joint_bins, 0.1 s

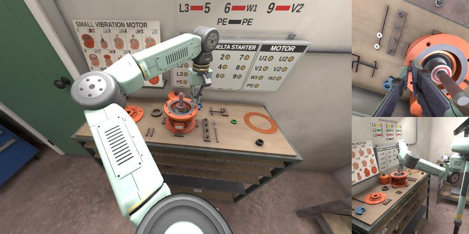R joints -51 113 75 95 65 102 108, 708 -12 168, 0 0 -100, -38 93 0, 7. Torso joints 618. Base. Head 9 43. Camera 238 13 492, 72 11 -68, 15 -99 0

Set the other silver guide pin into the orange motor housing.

128 127 128 129 129 127 128 10 128 128 128 128 128 128
